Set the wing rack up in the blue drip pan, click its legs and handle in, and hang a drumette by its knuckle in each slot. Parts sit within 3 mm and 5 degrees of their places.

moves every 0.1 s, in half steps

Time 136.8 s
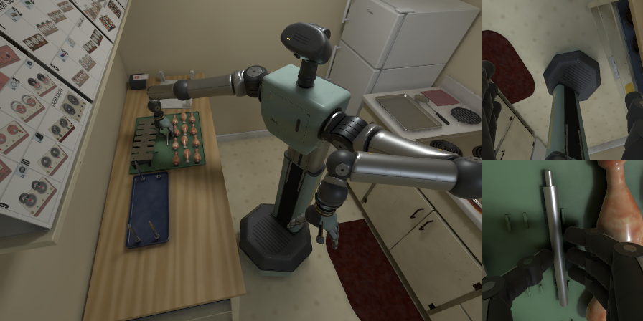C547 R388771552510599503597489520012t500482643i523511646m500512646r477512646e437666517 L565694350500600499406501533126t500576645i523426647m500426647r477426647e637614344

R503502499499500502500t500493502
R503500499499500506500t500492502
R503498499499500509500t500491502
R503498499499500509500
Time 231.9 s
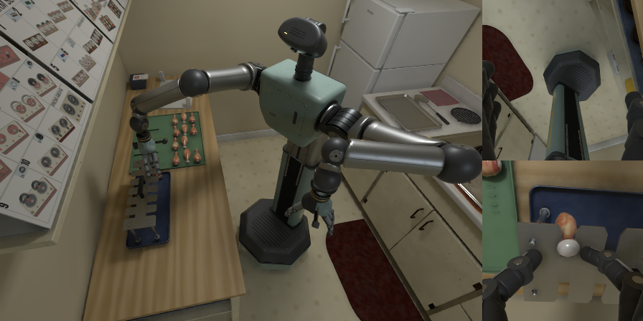C547 R395728461498600498535499406038t500470645i523599632m500525646r477601630e463620457 L564694362500600499406501533126t500576645i523426647m500426647r477426647e636614356

R503490592498468499500i500504497
R500504608498464499500t500503500r500501499
R501514611498462499500
R500518613498462499500
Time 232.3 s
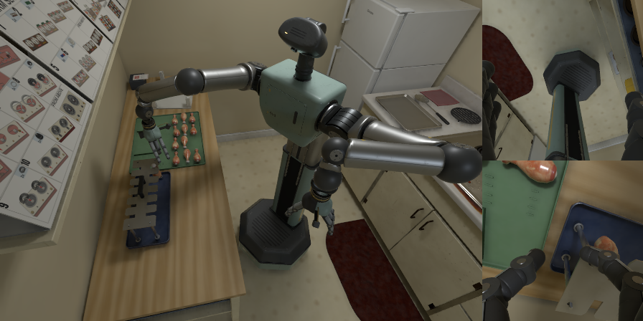C547 R396729484499600497559498419035t500473645i523602630m500525646r477601630e458622461 L564694362500600499406500533126t500576645i523426647m500426647r477426647e636614357

R500516613498460499500
R502516614498460499500r500502498
R501514611498460499500
R500516613500460500500
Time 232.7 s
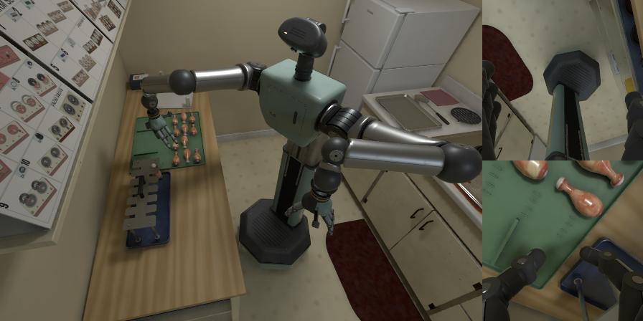C547 R396733508501600497581497441034t500473645i523602629m500525646r477601631e449628470 L564694362500600499406500533126t500576645i523426647m500426647r477426647e636614356

R500516613500460500500
R502514609500462500500
R503514612500462500500
R501514611500462500500e467520573
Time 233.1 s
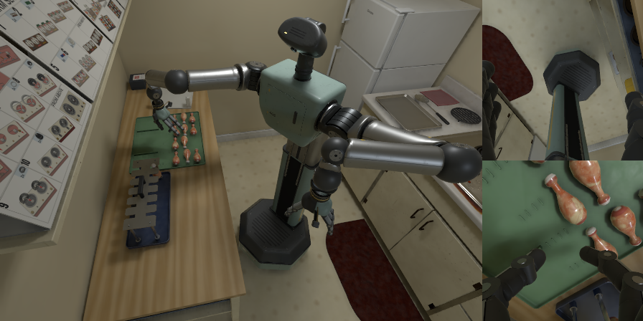C547 R396737533503600498594497467034t500473645i523602629m500525646r477601631e441635484 L564694362500600499406500533126t500576645i523426647m500426647r477426647e636614356

R502516609500460500500e470510584
R502516609500460500500
R502514609500462500500
R502514609500462500500e484522585
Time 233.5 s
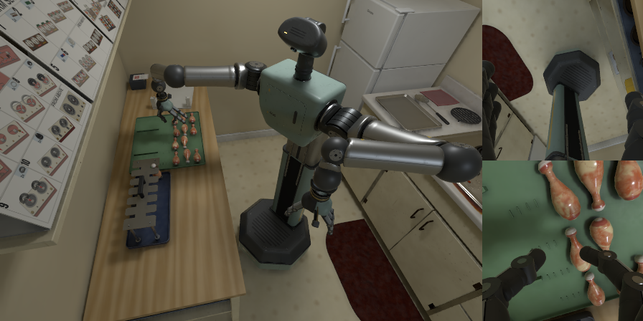C547 R396740557504600499600496496034t500473645i523602629m500525646r477601631e435639502 L564694362500600499406501533126t500576645i523426647m500426647r477426647e636614356

R501526602500464500500e487520587
R502548582499470502500e494534579
R501558554501482503500e498544552
R503550523502492501500
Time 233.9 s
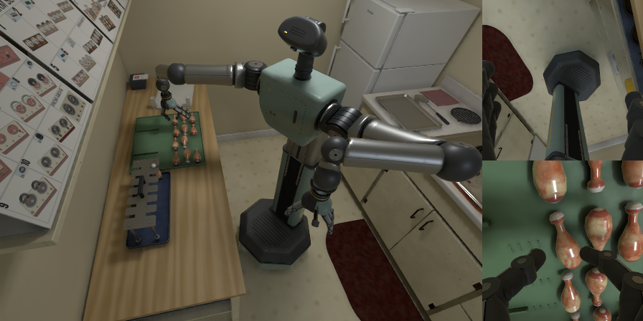C547 R396751572504600500599496515034t500473645i523602629m500525646r477601631e434646519 L564694362500600499406501533126t500576645i523426647m500426647r477426647e636614356

R502530504
R502510497
hold
hold
